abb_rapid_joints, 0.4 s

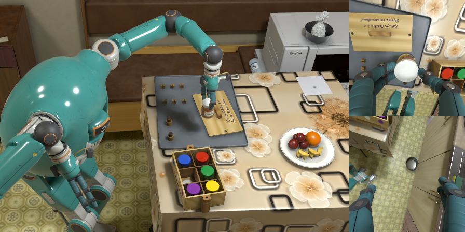R joints -18 89 92 137 113 -106 94, 286 -377 1083, 39 -2 -92, 62 -73 28, 126, tips 0 -75 146, 12 74 147, -12 74 147. L joints 99 82 -64 104 -81 92 -13, 501 293 943, 2 -2 -100, 51 -86 2, 43, tips 0 30 145, 12 -30 146, -12 -29 147. Torso joints 406. Base. Camera 770 -1122 2241, -20 69 -70, 95 31 3
T_ROB_R: MoveAbsJ [-18.4,88.9,92.1,137.3,113.2,-106.0,94.3], vmax, fine, tool0;
T_ROB_R: g_MoveTo 126.1;
T_ROB_R: Set_thumb [0.0,-74.9,145.6];
T_ROB_R: Set_index [11.5,73.6,146.7];
T_ROB_R: Set_middle [-11.5,73.6,146.7];
T_ROB_L: MoveAbsJ [99.3,82.0,-63.5,104.3,-80.9,92.4,-12.8], vmax, fine, tool0;
T_ROB_L: g_MoveTo 42.6;
T_ROB_L: Set_thumb [0.0,30.1,144.8];
T_ROB_L: Set_index [11.5,-29.6,146.3];
T_ROB_L: Set_middle [-11.5,-29.4,146.6];
Set_torso [405.8];
Set_base [0.0,0.0,0.0];

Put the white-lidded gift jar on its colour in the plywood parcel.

T_ROB_R: MoveAbsJ [-18.4,88.8,92.1,137.3,113.3,-106.1,94.2], vmax, fine, tool0;
T_ROB_L: MoveAbsJ [105.7,68.3,-66.4,103.8,-82.1,93.6,0.9], vmax, fine, tool0;
T_ROB_L: g_MoveTo 27.7;
T_ROB_L: Set_thumb [0.0,2.8,135.0];
T_ROB_L: Set_index [11.5,-8.6,140.4];
T_ROB_L: Set_middle [-11.5,-7.4,140.5];
Set_base [-0.2,-0.1,0.0];
